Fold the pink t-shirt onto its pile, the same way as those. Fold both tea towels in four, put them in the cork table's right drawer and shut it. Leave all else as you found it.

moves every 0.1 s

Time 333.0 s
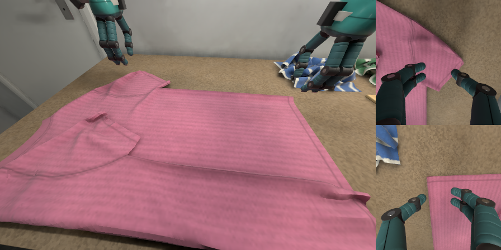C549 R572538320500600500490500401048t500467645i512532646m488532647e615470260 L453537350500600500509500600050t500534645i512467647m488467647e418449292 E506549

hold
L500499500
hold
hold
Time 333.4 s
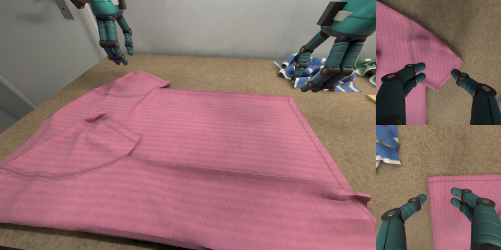C549 R572538320500600500490500401048t500467645i512532646m488532647e615470260 L454537351500600500509500600050t500534645i512467647m488467647e418449292 E506549

R500501501t500501500m500499500 L500501503t500499500i500501500m500501500
R501504503t500503500i500498500m500497500 L501504513t500498500i500502500m500502500
R501507506t500514496i500490498m500489497 L502509524t500493499i500505499m500505499
R502511507t500503500i500498500m500498500 L503514527t500498500i500502500m500502500
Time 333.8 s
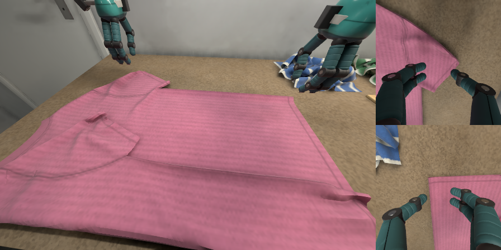C549 R572540321500600500490500401041t500471645i512530646m488529646e614471261 L454539356500600500509500600046t500532645i512469646m488469646e424454294 E506549

R501514507t500514496i500489498m500488497 L503515524500501500500t500492498i500506499m500506499
R501516505t500495502i500501501m500502501 L501517517t500501500i500500501m500500501
R501517503 L500519511m500499500
R500520502 L500522507
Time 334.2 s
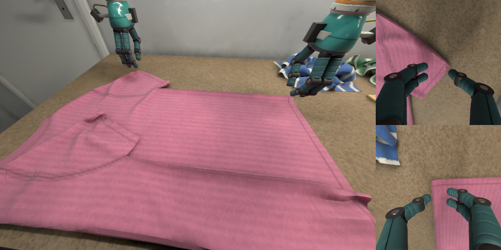C549 R573547323500600500490500401034t500474645i512526646m488525646e612475262 L455546364500600499510501599041t500529645i512471647m488471647e436466295 E506549

R500521501m500503501 L501523505t500502501i500499500
R500514501 L501516502
R500505500
hold
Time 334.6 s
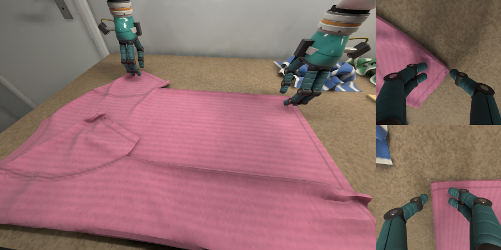C549 R573552324500600500490500401039t500471646i512527646m488528647e611478262 L455553365500600500510500599044t500531646i512470647m488470646e442474295 E506549

L499500500
hold
hold
R500501500
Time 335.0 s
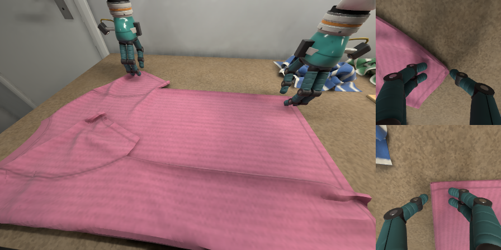C549 R573553324500600500490500401039t500471646i512527646m488528647e611478262 L455553365500600500510500599044t500531646i512470647m488470646e442474295 E506549

L500501500
R500502500 L500502500
R500503500 L500503500
R500503500 L500503500
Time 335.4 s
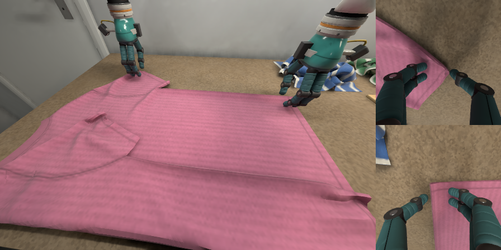C549 R573554324500600500490500401039t500471646i512527646m488528647e611478262 L455554365500600500510500599044t500531646i512470647m488470646e442475294 E506549

R500502500
R500502500 L500502500
R500502500 L500503500
R500502500 L500503500
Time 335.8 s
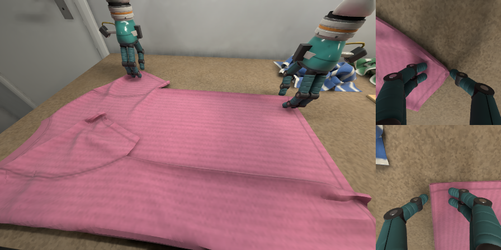C549 R573555324500600500490500401039t500471646i512527646m488528647e611479262 L455555365500600500510500599044t500531646i512470647m488470646e444476294 E506549

R500502500 L500502500
R500502500 L500502500
R500502500 L500502500
R500502500 L500502500
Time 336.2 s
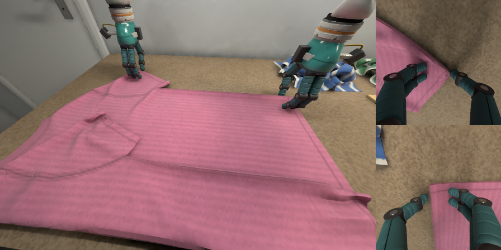C549 R573555324500600500490500401039t500471646i512527646m488528647e611479262 L455556365500600500510500599044t500531646i512470647m488470646e445478294 E506549

R500502500 L500502500
Ri500501500 L500503500
R500502500
L500502501
